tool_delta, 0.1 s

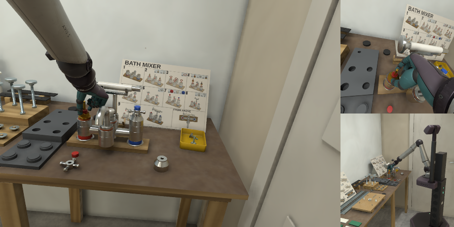R -258 279 659, -31 94 17, 38 -4 92, 16, tips 15 25 125, 15 68 125, 6 43 73, -10 40 65, -22 39 59. Base. Camera 407, 4 36 93, 99 -12 0

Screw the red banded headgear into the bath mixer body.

R500500500500500500499t500501500i499499499m500500500r500500500l500500500
